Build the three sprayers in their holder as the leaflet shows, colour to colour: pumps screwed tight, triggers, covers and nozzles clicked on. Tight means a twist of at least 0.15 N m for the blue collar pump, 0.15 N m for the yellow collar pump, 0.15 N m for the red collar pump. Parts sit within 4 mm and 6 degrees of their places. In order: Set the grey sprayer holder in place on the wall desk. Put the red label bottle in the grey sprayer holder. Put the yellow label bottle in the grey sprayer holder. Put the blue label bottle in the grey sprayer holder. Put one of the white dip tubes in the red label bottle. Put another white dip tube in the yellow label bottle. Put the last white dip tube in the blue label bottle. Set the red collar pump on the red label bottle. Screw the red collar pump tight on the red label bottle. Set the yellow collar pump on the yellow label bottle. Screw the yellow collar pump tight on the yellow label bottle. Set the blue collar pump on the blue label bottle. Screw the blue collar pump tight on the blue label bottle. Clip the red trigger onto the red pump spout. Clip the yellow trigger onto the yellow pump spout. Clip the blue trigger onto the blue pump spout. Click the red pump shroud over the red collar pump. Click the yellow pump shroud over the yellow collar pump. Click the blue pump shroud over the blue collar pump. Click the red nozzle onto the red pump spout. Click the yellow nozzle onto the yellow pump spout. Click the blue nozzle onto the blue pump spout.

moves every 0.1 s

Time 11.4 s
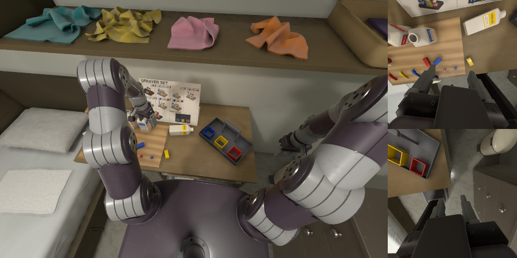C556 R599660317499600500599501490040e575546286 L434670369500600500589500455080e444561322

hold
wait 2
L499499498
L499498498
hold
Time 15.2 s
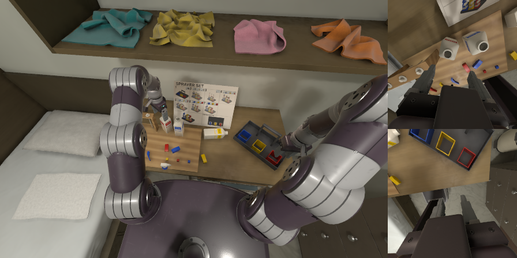C556 R599660317499600500599501490040e574546286 L448676386500600499574500433080e452574333

L508515529501510500500
L503510516501505500500
L501504506
L500502500
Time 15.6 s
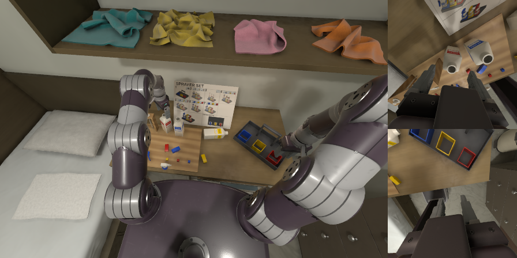C556 R599660317499600500599501490040e575546285 L451681394500600499567500426080e453584338

hold
hold
hold
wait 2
L499507499
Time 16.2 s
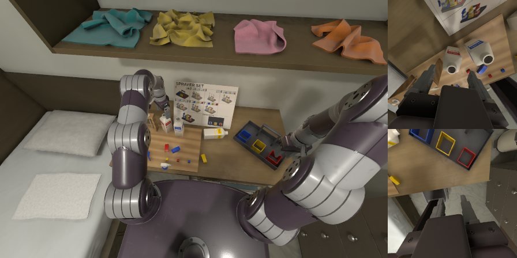C556 R599660317499600500599501490040e575546286 L451682394500600500567500426080e453584338

L499516500
L498524501501500499500
L498528501
L499526499
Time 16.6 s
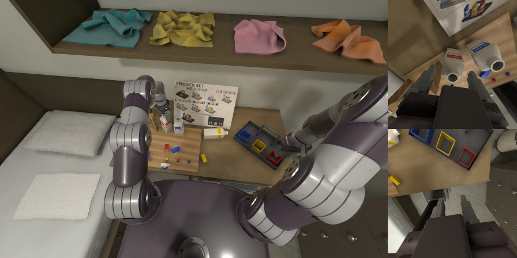C556 R599660317499600500599501490040e575546286 L450692395500600500567500426080e453591340

L500519499
L500512499
L500506499
hold
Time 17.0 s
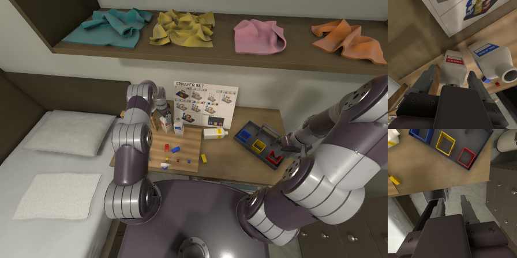C556 R599660317499600500599501490040e575546286 L450698395500600500567500426080e453596341

hold
hold
L499499499500500500460
L500499499500500500460
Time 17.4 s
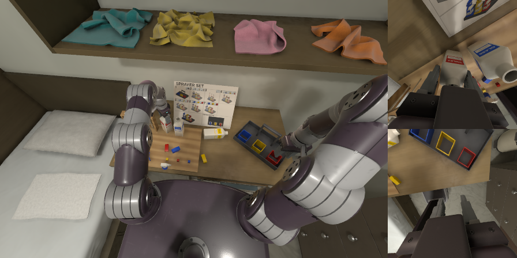C556 R599660317499600500599501490040e575546286 L450698395500600500567500426055e452596341

L500499499500500500460
L500499499500500500490
L499494499500500500490
L499485499500500500490
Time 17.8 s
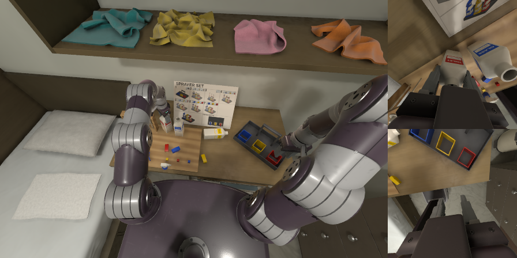C556 R599660317499600500599501490040e575546286 L450697395500600500567500426055e453595341

L499480494
L499483486
L499485472
L501484456500499500500
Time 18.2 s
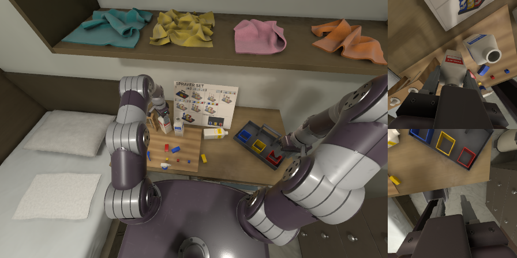C556 R599660317499600500599501490040e575546285 L450690386500600501567501426055e452585337

L506483444
L513483439
L521485442
L530488450498499500500
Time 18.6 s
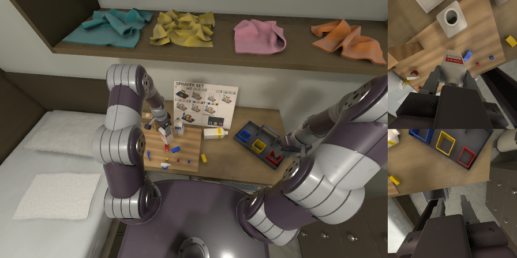C556 R599660317499600500599501490040e575546286 L458683362500600502568501427055e456567326

L536490462
L540492477
L541493493
L541493509
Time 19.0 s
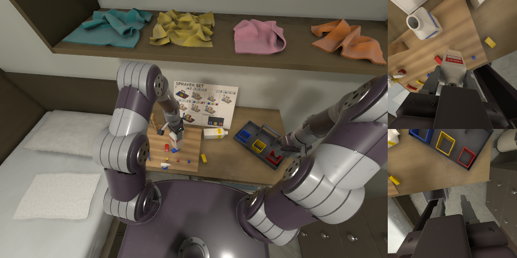C556 R599660317499600500599501490040e574546286 L475680355499600500569501427055e467562320

L537493520500499499500
L530493524
L519495519
L508497509
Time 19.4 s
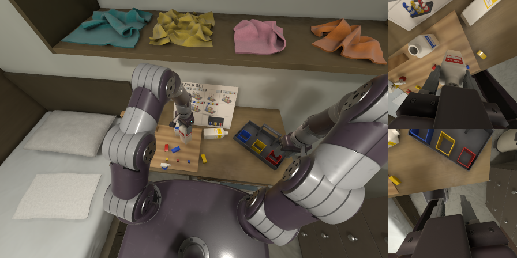C556 R599660317499600500599501490040e574546286 L486677364500600500569500428055e473565322

hold
hold
hold
B500498500
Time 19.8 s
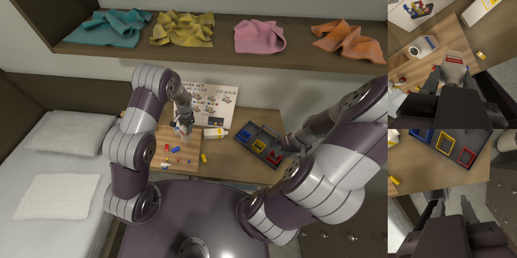C556 R599660317499600500599501490040e574546286 L487677364500600501569500428055e474565322

B500491500
B500482500
B500472500
B500463500
